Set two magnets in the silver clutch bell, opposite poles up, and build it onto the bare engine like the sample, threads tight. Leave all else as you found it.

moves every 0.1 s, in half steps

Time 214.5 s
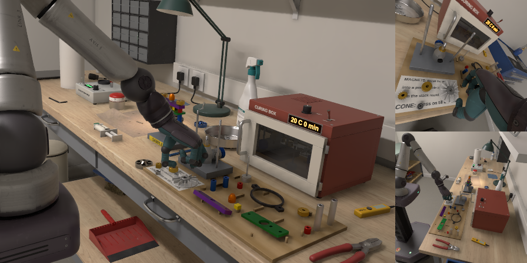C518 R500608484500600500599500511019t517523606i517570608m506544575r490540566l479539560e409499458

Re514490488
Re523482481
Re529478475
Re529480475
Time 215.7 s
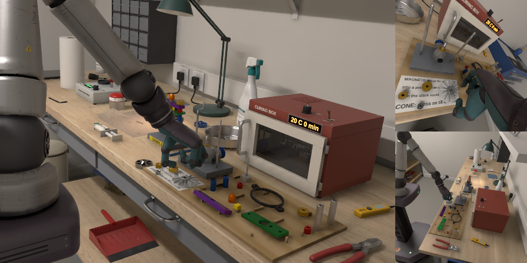C518 R500608484500600500599500511019t517523606i517570608m506544575r490540566l479539560e422491447

Re547484465
Re548486463
Re548488463
Re547490465
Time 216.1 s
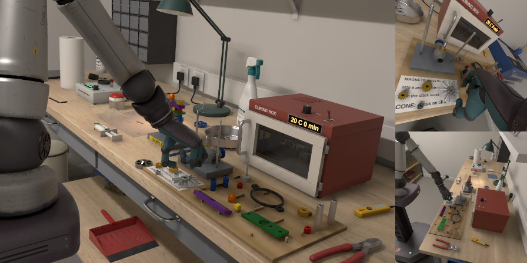C518 R500608484500600500599500511019t517523606i517570608m506544575r490540566l479539560e430488442

Re544492467
hold
hold
hold
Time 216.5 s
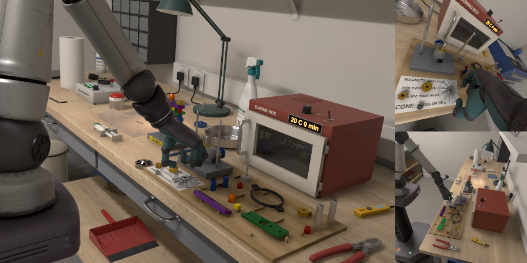C518 R500608484500600500599500511019t517523606i517570608m506544575r490540566l479539560e435487438

hold
hold
hold
R503512506
R506524514
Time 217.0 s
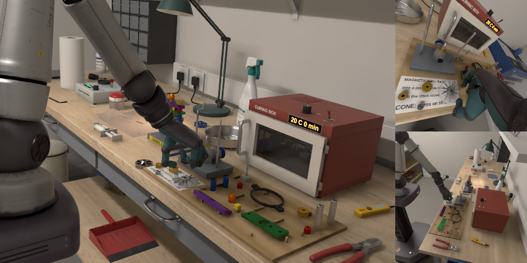C518 R500609484500600500599500511019t517523606i517570608m506544575r490540566l479539560e435488438

R509534520
R509538520
R506536514
R503530506
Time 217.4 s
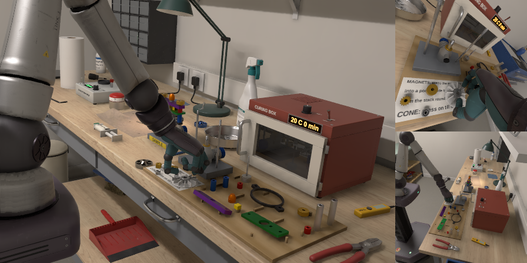C518 R501615488500600500599500511019t517523606i517570608m506544575r490540566l479539560e437491446

R500520500
hold
hold
Rt501505500i501495500
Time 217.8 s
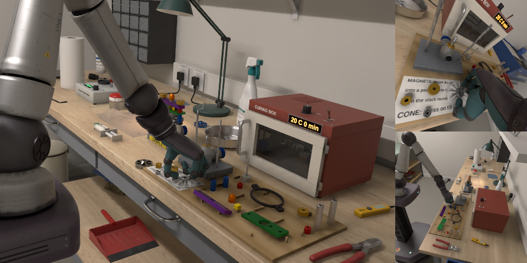C518 R501617488500600500599500511018t517524606i517570608m506544575r490540566l479539560e437492450

hold
Ri501495500
Rt500502500i500495500
Ri500495500
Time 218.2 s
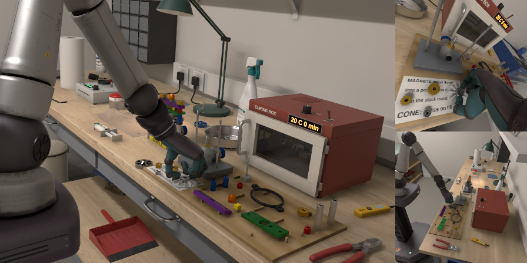C518 R501617488500600500599500511010t517529606i518563608m506544575r490540566l479539560e437492450

Rt500502500i500495500
Rt500503500i500501500
Rt500500499i500499499
Rt500502499i501496498m500500498r500501499l500500499
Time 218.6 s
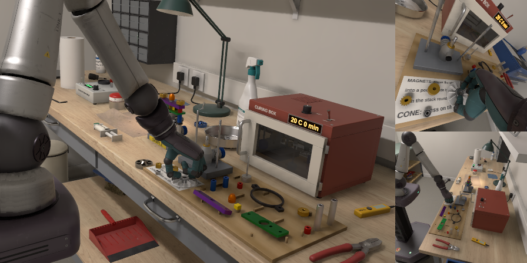C518 R501617488500600500599500511008t517530606i518562608m506544575r490540566l479539560e437492450

Rt500503498i501494497m500500497r500500497l500500497
R500496497i501496498m500500497l501500497
R500484497t500501499i501497499m500500497r500500497
R501466499m500500497r500500497l500501498
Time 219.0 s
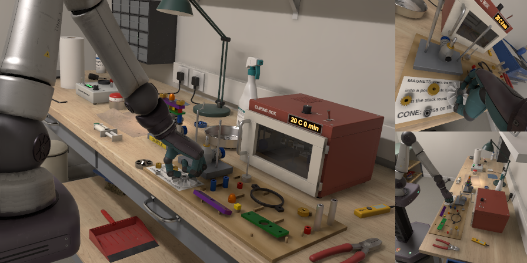C518 R501616488500600500599500511008t518530606i518562608m507544571r490540563l479539557e437492449

R500440497m500500497r500501498
R500418497
R500390497
R499366499
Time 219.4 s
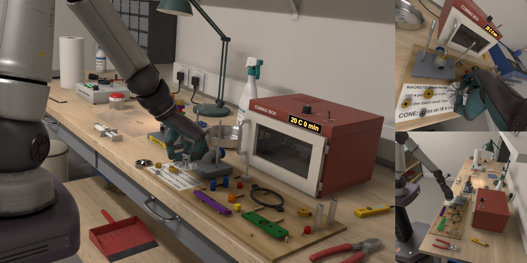C518 R501603488500600500599500511008t518530606i519562608m507544568r490541561l479540555e436487437

R502354504500496500500
R505354510500490500500
R513382524500474500500
R520414538500454503500
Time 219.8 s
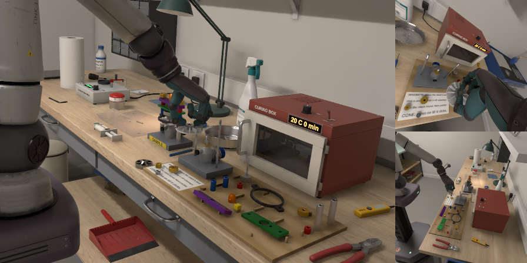C518 R503581491500600500598500519008t518530606i519562608m507544568r490541561l479540555e432484422

R526448549500436503500
R530468556500424500500
R533484558501422499500
R533490558503424497500
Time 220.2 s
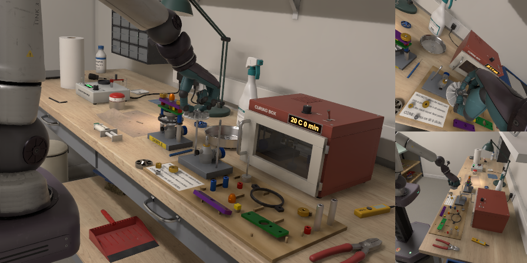C518 R507577500499600499584502555008t518530606i519562608m507544568r490541561l479540555e433484422

R533498556503426497500t500502499i500496498m500500499r500501499l500501499
R533502553503428497500i500495498m500500498r500501498l500501498
R530508550501430499500t500503498m500500497r500501498
R526514546501436499500i501494497r500501497l500501498
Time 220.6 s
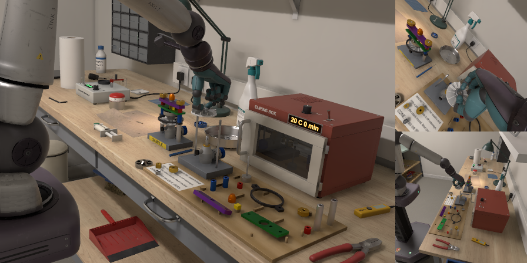C518 R512577508500600499557501582007t518530607i518562609m507544566r490542559l478541554e442486427

R520526538503450500500m500501498l500501498
R515540528503468500500m500501498r499501498
R509552517503482500500m500501498l500500499
R504560507
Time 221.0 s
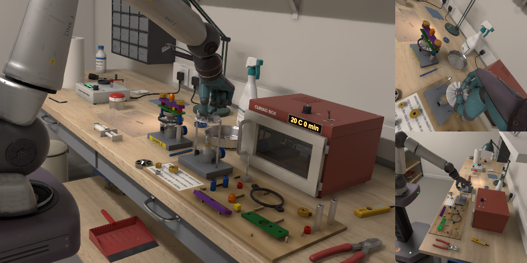C518 R514584513500600500541500591008t518530607i518562609m507545563r490543557l478542552e452489431

R500558500
R500550497
R500534497
hold
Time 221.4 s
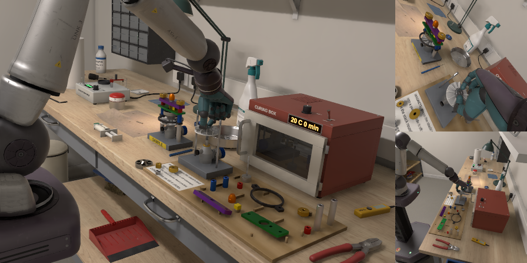C518 R514591513500600500540500592008t518530607i518562609m507545563r489543557l478542552e457490432

hold
hold
hold
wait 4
R500504497498500496500
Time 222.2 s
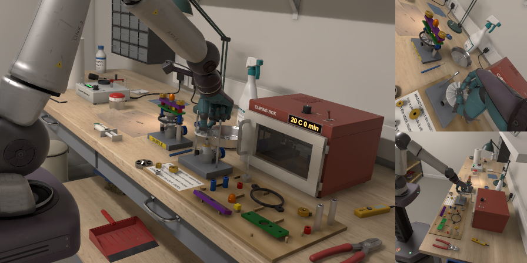C518 R515592513500600500540500592008t518530607i518562609m507545563r489543557l478542552e457491433

R501508496498500493500
R500508494
hold
hold
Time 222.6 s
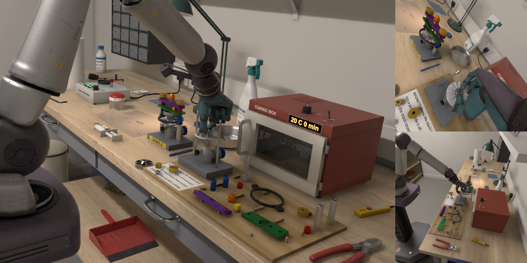C518 R515593513503600499540499592008t518530607i518562609m507545563r489543557l478542552e457491433

R500498497501500499500
hold
Rt498503498r500501499
R499500499
R499504499
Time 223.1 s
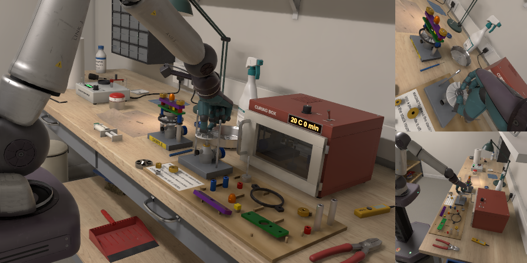C518 R515593513503600500540499592008t517530607i518562609m507545563r490543556l478542551e457491433

R499508499
R499510499
R500510497t499501498i501495497r500499500
Rt499500499i501496498m500499502r500499502l501499501
